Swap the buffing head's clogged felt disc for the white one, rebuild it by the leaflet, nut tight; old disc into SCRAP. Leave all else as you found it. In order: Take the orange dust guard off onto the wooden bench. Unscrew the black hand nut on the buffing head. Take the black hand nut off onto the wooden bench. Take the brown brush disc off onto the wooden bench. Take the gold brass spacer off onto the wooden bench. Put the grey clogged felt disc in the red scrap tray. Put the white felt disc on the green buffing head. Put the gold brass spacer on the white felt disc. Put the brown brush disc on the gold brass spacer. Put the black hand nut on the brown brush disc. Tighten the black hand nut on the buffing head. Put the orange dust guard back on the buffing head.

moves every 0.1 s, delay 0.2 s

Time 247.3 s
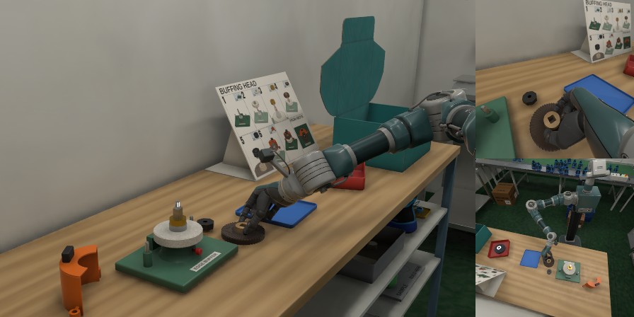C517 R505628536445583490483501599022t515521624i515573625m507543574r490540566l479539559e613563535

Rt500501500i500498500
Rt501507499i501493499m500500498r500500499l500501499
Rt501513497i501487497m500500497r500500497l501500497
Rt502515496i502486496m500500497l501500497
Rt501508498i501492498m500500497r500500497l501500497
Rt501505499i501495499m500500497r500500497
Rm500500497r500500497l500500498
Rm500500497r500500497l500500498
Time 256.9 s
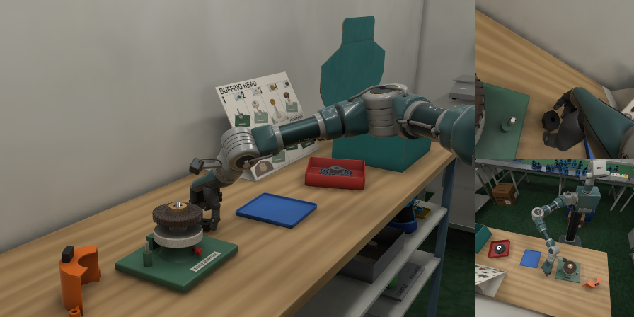C517 R482629543500600500437500578032t515515624i515579625m507544574r490540566l479539559e579559531

Rt500503500i500497500
Rt500505500i500495500
Ri500495500
Rt500504500i500495500
Rt500504500i500495500
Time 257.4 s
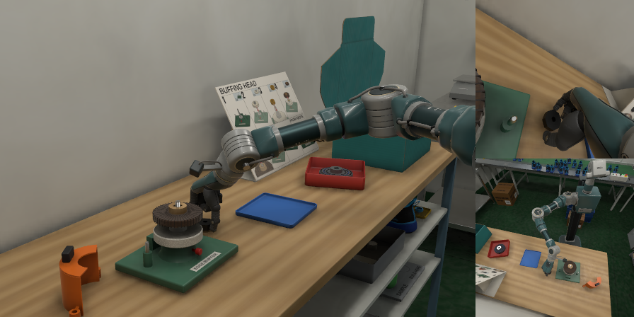C517 R482630543500600500437500578028t515517624i515577625m507544574r490540566l479539559e579559531

Ri500495500
Rt499499500i500499500
Rt500506499i501494499m500500499
Rt501513497i502488497m500500497r500500497l501500498
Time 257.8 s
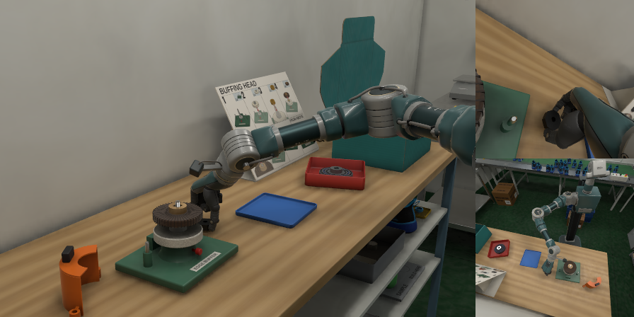C517 R482630543500600500437500578022t515520624i515572626m507544574r490540566l479539559e579559531

Rt501518496i502484496
Ri502484496m500500497r500500497l501500497
Ri502483496m500500497r500500497l501500497
Rt502517496m500500497
